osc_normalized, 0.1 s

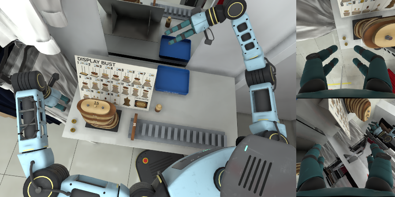R 585 -84 475, 23 74 -64, -52 65 56, 112, tips 19 -66 131, 19 66 131, -19 66 131, -19 -66 131. L 523 450 287, 1 1 -100, -61 -79 -1, 37, tips 18 27 131, 19 -27 131, -19 -27 131, -19 27 131. Base. Camera 203 226 1006, 28 -20 -94, -35 -93 9

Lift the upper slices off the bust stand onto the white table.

[0.000, 0.000, 0.000, 0.000, 0.000, 0.000, -1.00, 0.000, 0.000, 0.000, 0.000, 0.000, 0.000, 0.000, 0.000, 0.000, 0.000, 0.000, 0.000, -0.034, -0.087, 0.001, 0.000, 0.001, -0.226, 0.33, 0.000, 0.000, 0.000, 0.000, 0.000, 0.000, 0.000, 0.000, 0.000, 0.000, 0.000, 0.000, 0.000, 0.000, 0.000]
